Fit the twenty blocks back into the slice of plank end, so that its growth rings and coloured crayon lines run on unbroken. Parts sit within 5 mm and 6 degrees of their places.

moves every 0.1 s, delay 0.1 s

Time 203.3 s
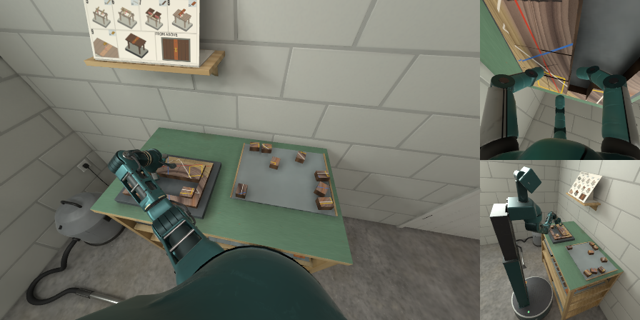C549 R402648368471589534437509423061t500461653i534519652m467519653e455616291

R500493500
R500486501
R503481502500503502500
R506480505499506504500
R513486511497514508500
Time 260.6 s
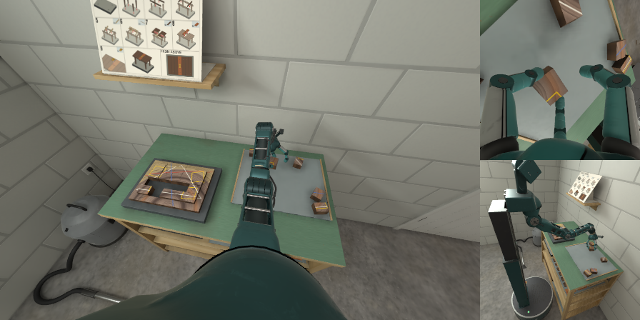C549 R546654388543589485514478404066t500461652i539522653m466520652e513611315

R442479501496483501500
R435484497495480501500
R431490493495478501500
R431495490495476502500
R431499487495474502500
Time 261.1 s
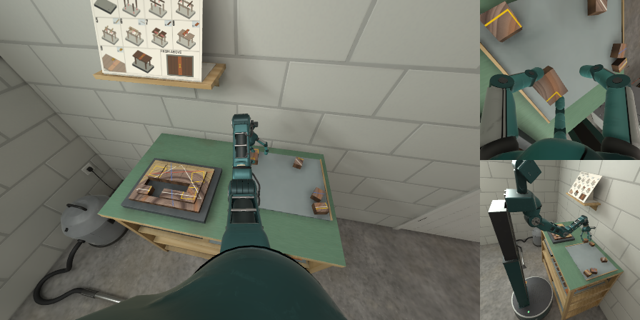C549 R512646386545589495549471418066t500461652i539522653m466520652e499614313

R433501485496473502500
R433503483496473502500
R433504481497472502500
R433504480499471502500
R434504478500470503500
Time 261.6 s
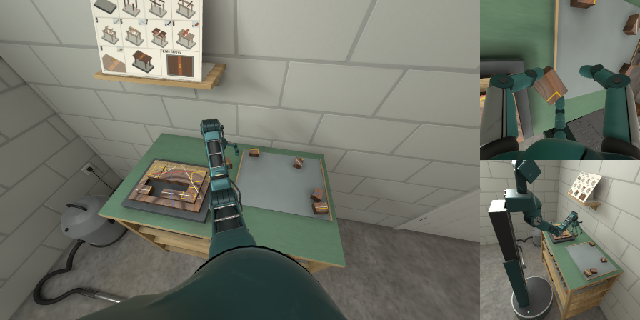C549 R481647379542590511580469448066t500461652i539522653m466520652e485620306

R435504477501469503500
R436503475502469503500
R437503473503469503500
R439503472504469503500
R445503473504472504500
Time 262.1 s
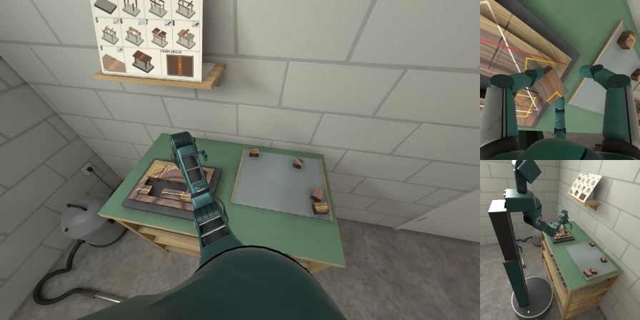C549 R447649367526591533596474497066t500461652i539522653m466520652e475626296

R454502476504476504500
R467504483503483503500
R479507488502489502500
R490509494501495501500
R497508498
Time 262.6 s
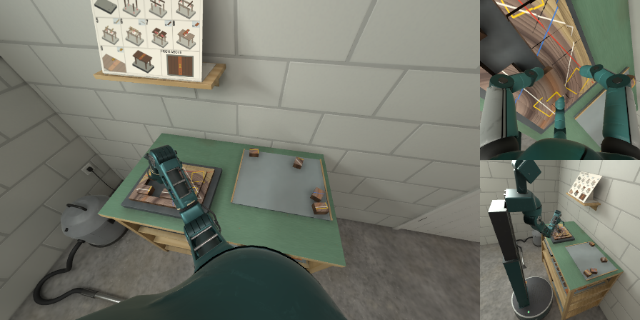C549 R428652358509589545593477528066t500461652i539522653m466520652e472629290

R500505500
hold
hold
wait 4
R501501500
R501504500499500500500
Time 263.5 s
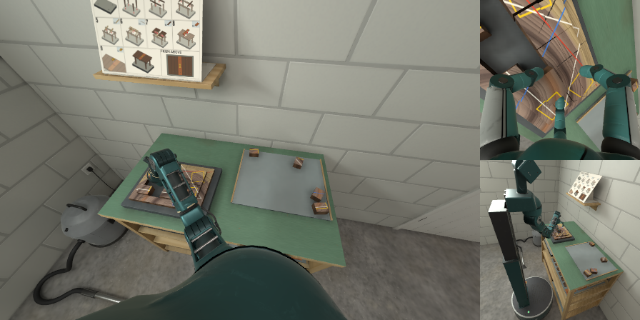C549 R428653358509589545593477527066t500461652i539522653m466520652e473630289

R501510500
R500516501
R500519500
R500518500
R500514500
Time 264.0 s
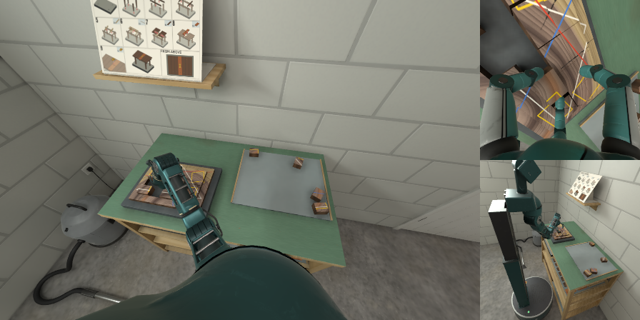C549 R428661358509589544593477528066t500461652i539522653m466520652e474631287

R500509500
hold
R500501500
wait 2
Rt500490500m492505500
Rt500485500m489506500
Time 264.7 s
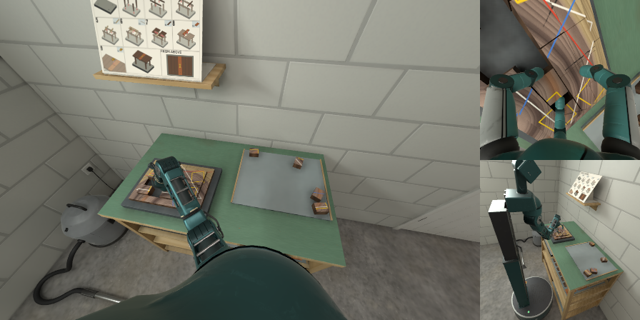C549 R428663358509589544593477528066t500461652i539522653m466520652e475632287

Rt500483499m489507500
R501501500t500495500m488507500
R502502500500500500500t500505500m489506500
Rt500509501
R503502499t500507500m492505500
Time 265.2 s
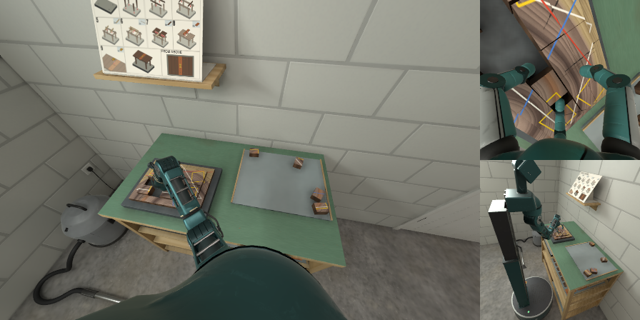C549 R428663358508589545593478528078t500450652i539522653m459524652e475632287

Rt500504500m493504501
Rm495503501
Rm496502502
Rm497502502
Rm498501501
R502502500500500499500m498501500
R501500501498500492500m498501499
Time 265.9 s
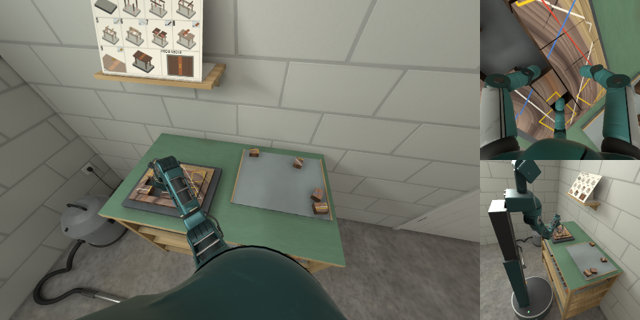C549 R428663358509589544593477527073t500455652i539522653m461523654e474632287

R500497502497500484500m498501498
R499495502497499482500m497502497
R499496500497499485500m500500499
R506497499498500491500
R513498498m501499501
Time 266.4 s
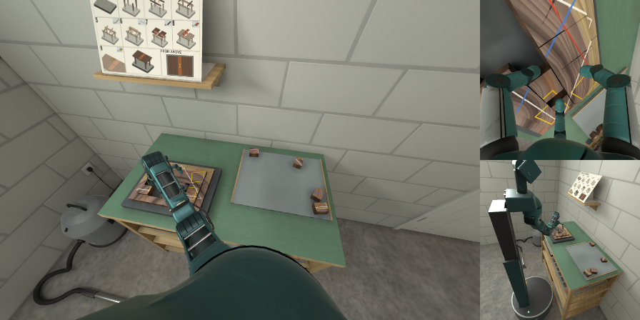C549 R429661358530587540585457530075t500455652i539522653m459524651e466624291

R517500497
R514500497
R510500498
R506500500
Rt500503500
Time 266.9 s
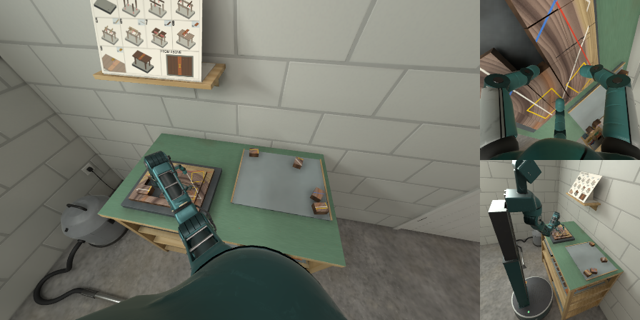C549 R434661357530586540585457529076t500453652i539522653m460523652e469627290

Rt500506499
R498501500t500509499
R493501501t500511499
R493500501t500512499
Rt500508499
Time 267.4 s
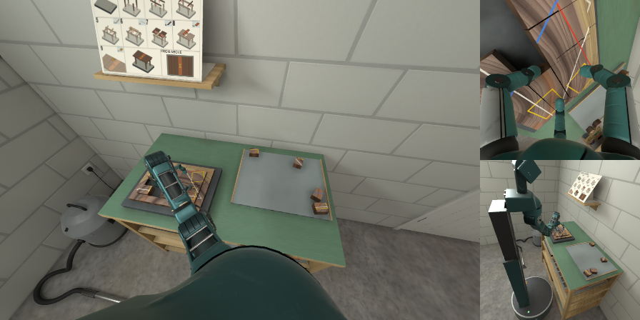C549 R432661358531586540585456529070t500461652i539522653m460523652e468626291

Rt500501500
R501500500t500493500
Rt500488500
Rt500487499
Rt500495500
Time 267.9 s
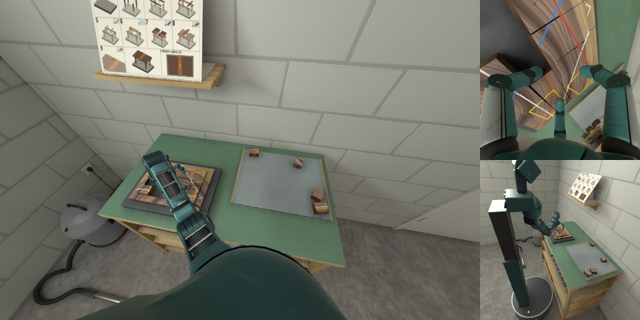C549 R432661358531586540585456529076t500452651i539522653m460523652e468626291

Rt500501501
Rt500504501
hold
hold
hold
hold
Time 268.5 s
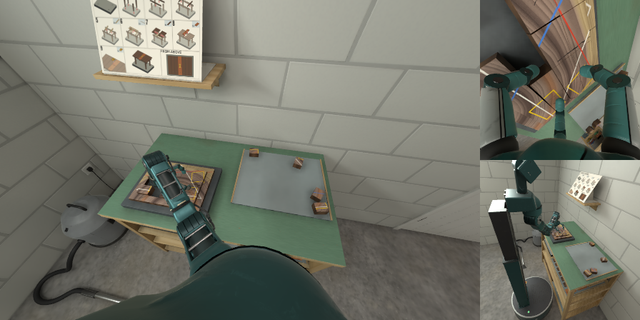C549 R432661358531586540585456529075t500453652i539522653m460523652e468626291

hold
R500493500
R501485500
R504478501500502500500
R510477503499504500500
R522484506498510499500
R535493509497516498500
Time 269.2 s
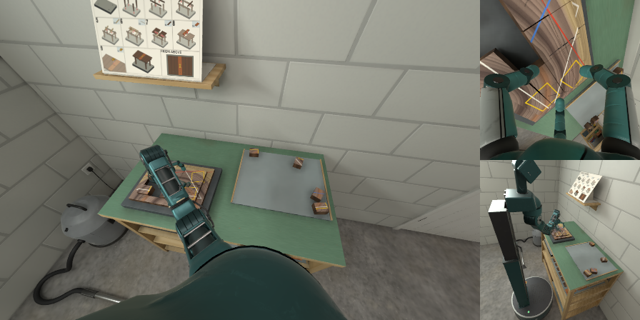C549 R435653359532587538586457527075t500453652i539522653m460523652e468624294

R550499512497522498500
R561501513497527498500
R568502512497530498500
R571501511498531498500
R572500509499531498500
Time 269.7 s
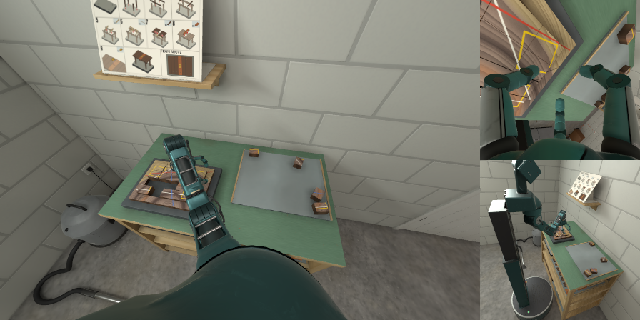C549 R464652364547587516588454490075t500453652i539522653m460523652e479624300

R571500507500531498500
R571499505500530498500
R572499503501530498500
R572499501502529498500
R572500500504528498500
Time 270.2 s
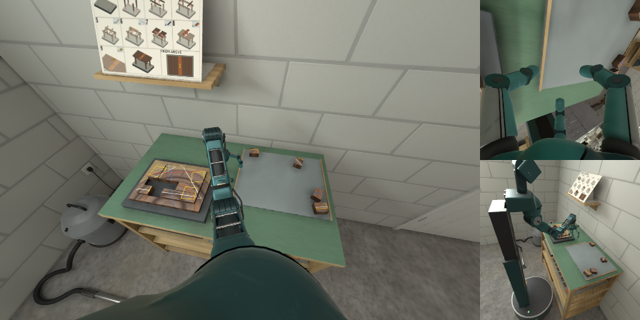C549 R501652366550586489569453446075t500453652i539522653m460523652e496624305

R572500498504527498500
R571500496505526498500
R572499494506524498500
R572500492506523497500
R572500489506522497500
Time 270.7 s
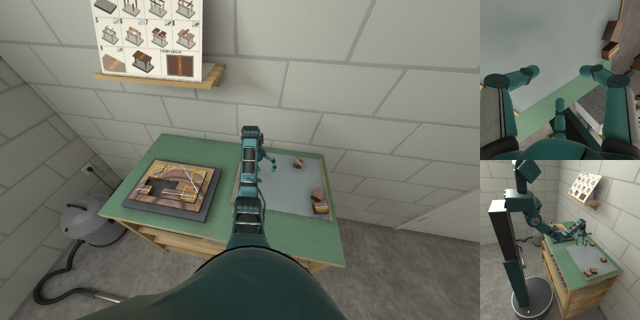C549 R537652363543586474536457417075t500453652i539522653m460523652e513624305

R570501488507521497500
R570502485507519497500
R569503483507518496500
R569504480508517496500
R566506479508516496500
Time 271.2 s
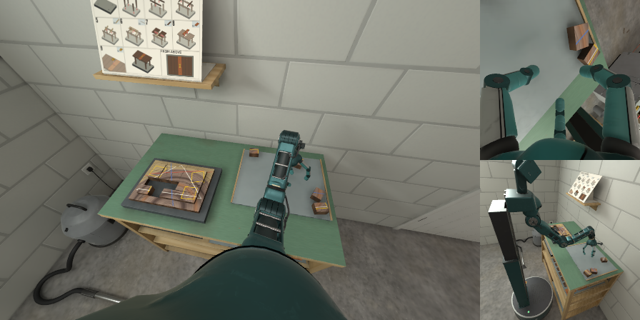C549 R573653356537588469502466406075t500453652i539522653m460523652e530623300

R559508478507513496500
R549509479505510497500
R535511484504507498500
R522513490503505498500
R510514495
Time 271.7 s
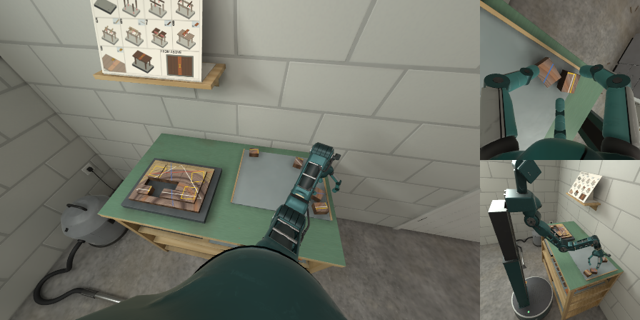C549 R599659346535589471481477405075t500454652i539522653m460523652e539624294

R503512498
R500507500
hold
hold
hold
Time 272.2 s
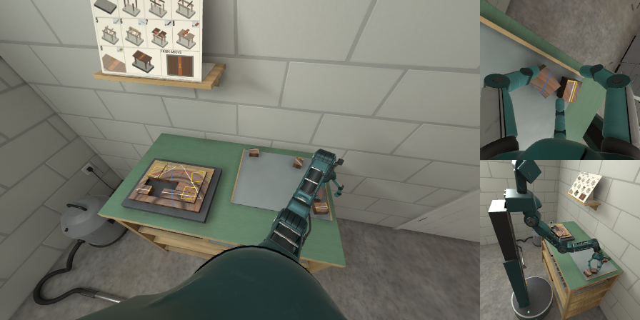C549 R600662345536589471480477405075t500454652i539522653m460523652e539625293

hold
R499507501
R499513501500499500500
R499516500
R500514500
R500510500
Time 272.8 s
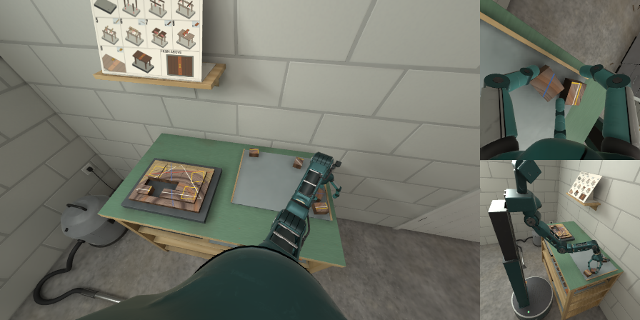C549 R600668345536589472481477405075t500454652i539522653m460523652e538626292

R500506500
hold
hold
hold
Rt500508501m506496501
hold
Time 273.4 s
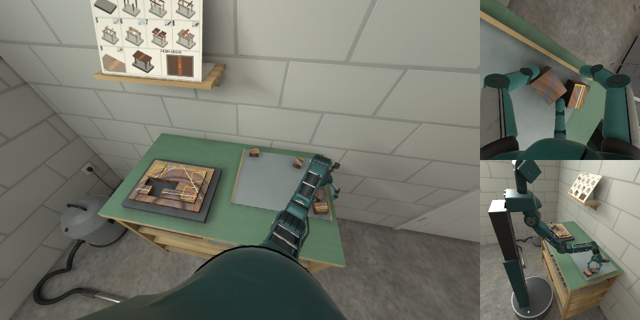C549 R600669345536589472481477404073t500455652i539522653m461522652e538626292

Rt500506500m505497500
Rt500503500m503498500
Rt500504499m504497499
Rt500505499m506496499
Rt500506498m508496498
Rt500506498m509495498
Rt500506498m510494497
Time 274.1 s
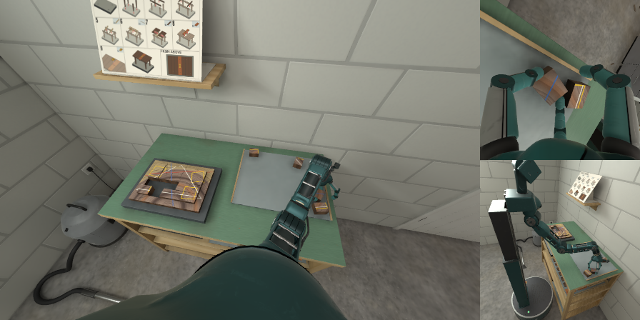C549 R600669345536589472481477405066t500461652i539522653m465520653e538626292

Rt500507498m511494497
hold
hold
R500492500
R499484500
R499475501
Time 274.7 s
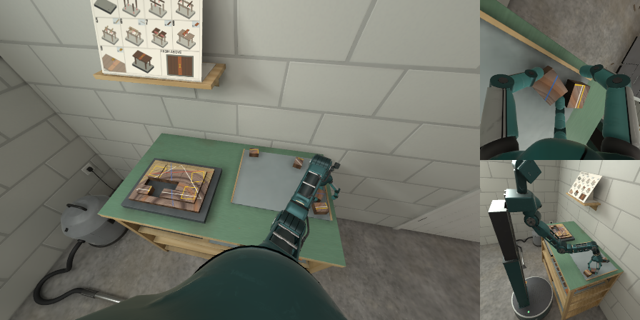C549 R600667345536589472481477405066t500461652i539522653m466520652e538626292

R497472501
R491473506499498501500
R481477512499496502500
R467480519498493502500
R456481523497490502500
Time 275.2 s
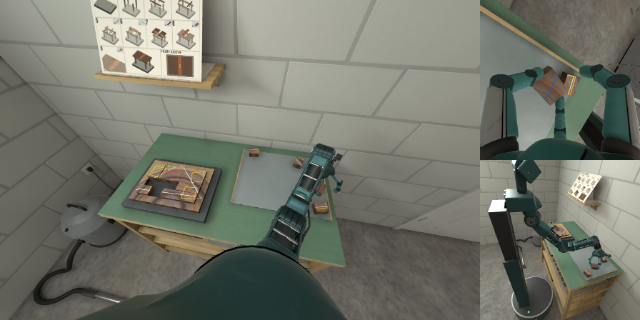C549 R594655349536589473485477404066t500461652i539522653m466520652e537623297

R445482525495487503500
R438484525495486504500
R434488523494484504500
R433492520494483504500
R432495517494481504500
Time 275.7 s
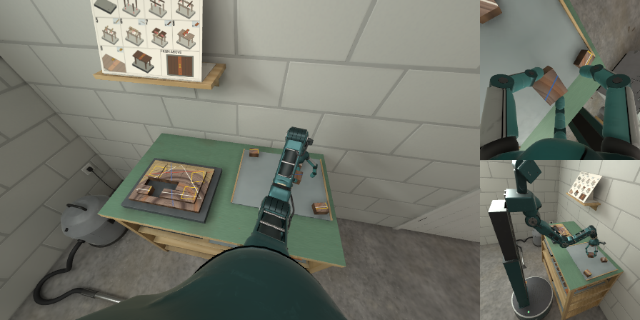C549 R565647361538589474510468406066t500461652i539522653m466520652e524621305

R431496515495481504500
R430498513495480504500
R430499511496479504500
R430501509496477504500
R430502507497477503500
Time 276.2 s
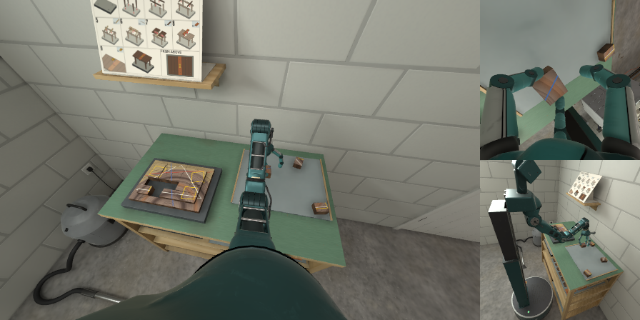C549 R526646368541589482548462421066t500461652i539522653m466520652e508621308

R429502505498476503500
R429502503499476503500
R429502501499476503500
R430503500500475503500
R430502499501475504500
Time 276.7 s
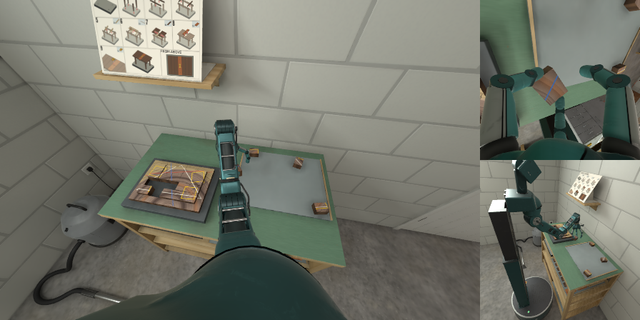C549 R493647370542591496575462446066t500461652i539522653m466520652e491621307

R430502497502475504500
R430501495504475504500
R430502494505475504500
R431502491505475504500
R431501490506475504500
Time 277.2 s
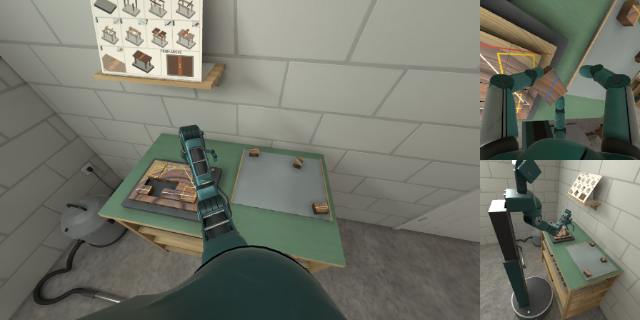C549 R457648369534592519594469483066t500461652i539522653m466520652e477621302

R431501487506475505500
R433502486507476505500
R440502485507479505500
R449502486506482504500
R463504489505486503500
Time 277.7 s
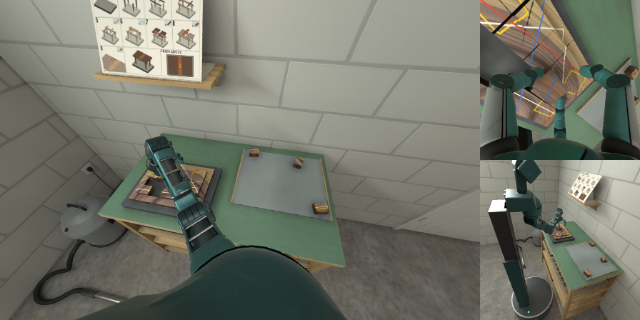C549 R423649363515591539595476519066t500461652i539522653m466520652e466621295

R475506493504491503500
R488508496502496502500
R496508498
hold
R501502500
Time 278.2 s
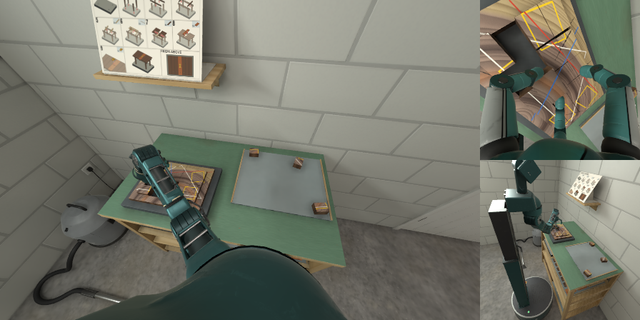C549 R414653360508589545593477528066t500461652i539522653m466520652e464623292

hold
hold
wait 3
R501502500
R502505500
R502511500
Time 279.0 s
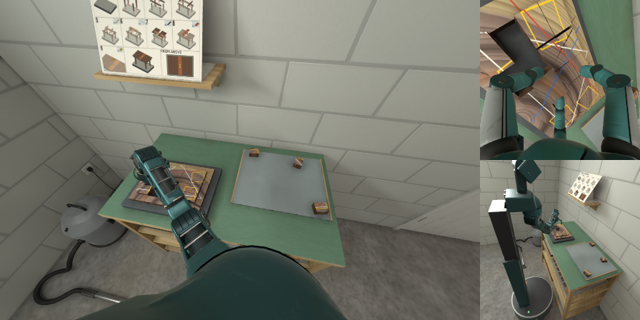C549 R414654360508589545593477528066t500461652i539522653m466520652e465623292

R501516500
R501519500
R501518500500499500500
R500514500
R500508500
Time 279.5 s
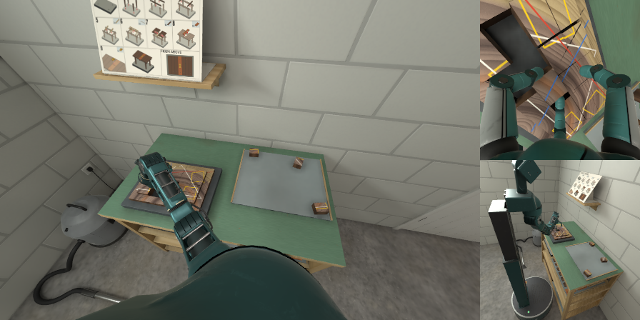C549 R414663361508589545593477529066t500461652i539522653m466520652e466625291

R500504500
hold
hold
Rt500501500m501500500
Rt500501501
Rt500502501m502499500
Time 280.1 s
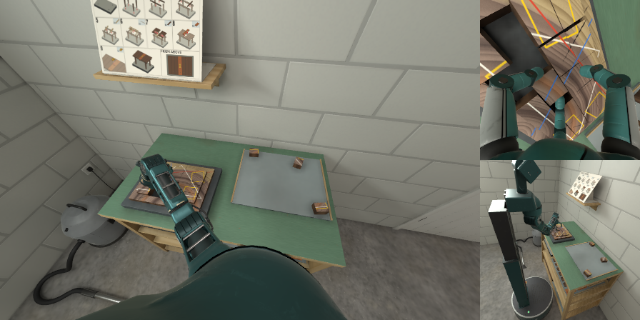C549 R414663361508589545593477529067t500460653i539522653m465520653e467625290

Rt500494501m495503500
Rt500489499m491505500
Rt500487498m489506499
R501501500t500496498m489506499
Rt500503500m488507499
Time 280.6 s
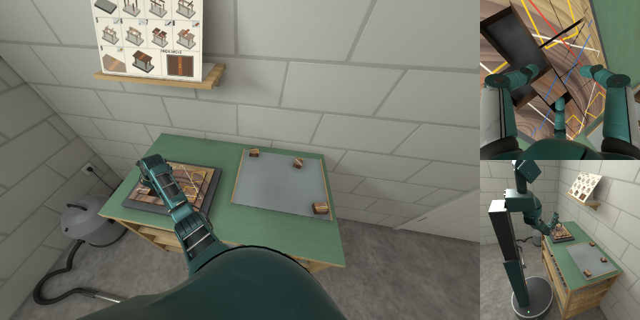C549 R414663361508589545593477529077t500448652i539522653m462522652e467625291

Rm488507500
Rt500504501m490506501
Rm493504501
Rm495503502
Rm497502502
Rm498501502
hold
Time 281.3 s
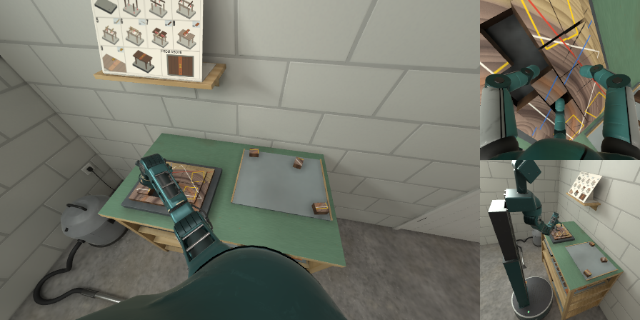C549 R414663361508589545593477529074t500454653i539522653m461523653e466625291

hold
R501500502498501492500m497502500
R500498503497501484500m496502499
R498496504497501482500m495503498
R499496502497501485500m497502498
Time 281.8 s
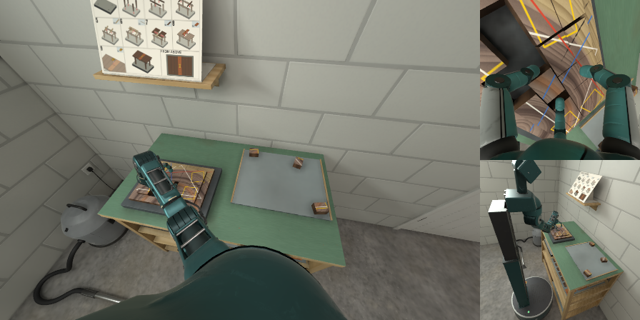C549 R414662361526587541587460529076t500454653i539522653m459524652e460617294

R506496499498501491500m498501498
R513498497m501499500
R516500497m502499501
R514500498m502499501
R509500498m502499501
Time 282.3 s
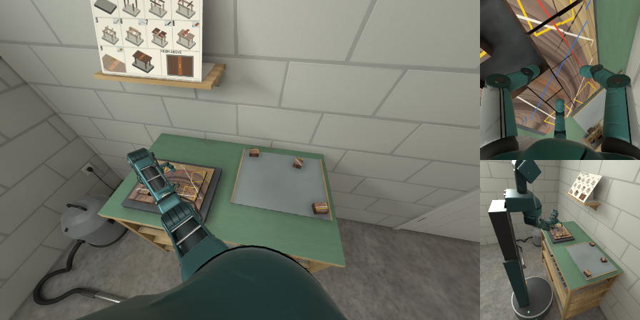C549 R419661360531586540585456529076t500454653i539522653m459524652e459617294

R505500499
R504501499500500499500t500502499
R502501499t500504499
R497500500t500506498
R492500501t500508499
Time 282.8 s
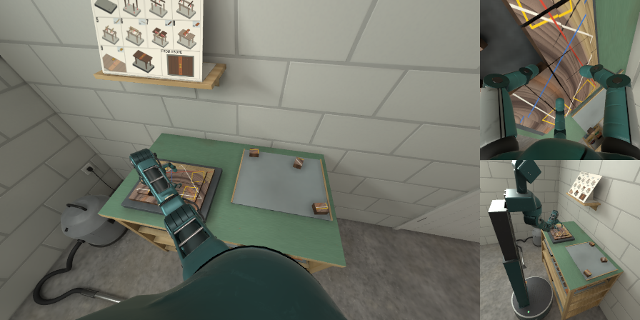C549 R420661360531586540585456529074t500455652i539522653m460523653e460618294

R493500501t500508499
Rt500504500
Rt500497501
Rt500494501
R500499500t500501501i497499500m503498500
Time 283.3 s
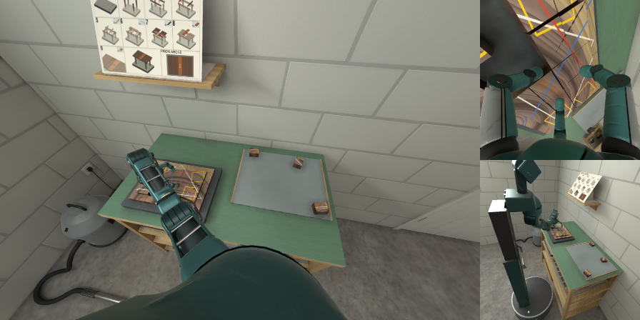C549 R418661361531586540585456529073t500456652i539522653m460523653e459616295

R500494500i496497500m505497500
R499487500
R496481502500501502500t500502500i496498499m504498499
R492479504501502505500t500509498i488493497m512493497
R483485508501506512500t500503499i496498499m504498499
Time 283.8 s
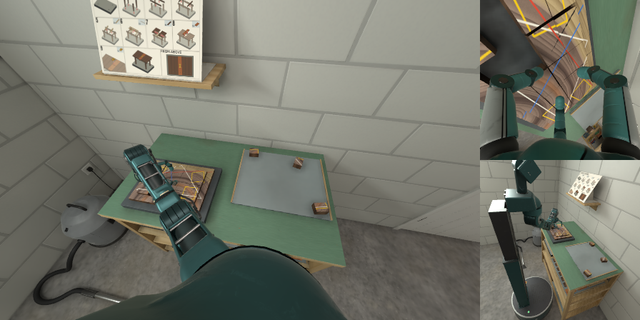C549 R417655361529587540587458528058t500462652i532519652m467519652e458614296

R472493511501510519500t500499501i501501501m499501501
R460499516500514527500t500495501
R453500519498518533500
R455499518497519534500
R463499514497517530500
